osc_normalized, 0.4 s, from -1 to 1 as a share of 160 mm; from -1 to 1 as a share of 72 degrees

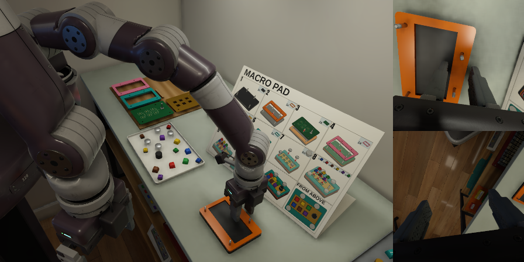R 327 -190 241, -1 0 -100, 30 95 0, 94. L 557 66 23, -2 0 -100, 79 61 -1, 36. Base. Camera 501 -426 683, -10 77 -63, 99 12 -1

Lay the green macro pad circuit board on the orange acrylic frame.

[0.000, 0.000, 0.000, 0.000, 0.000, 0.000, -1.00, -0.017, 0.024, 0.176, 0.000, 0.000, 0.027, 0.24, 0.000, 0.000, 0.000]
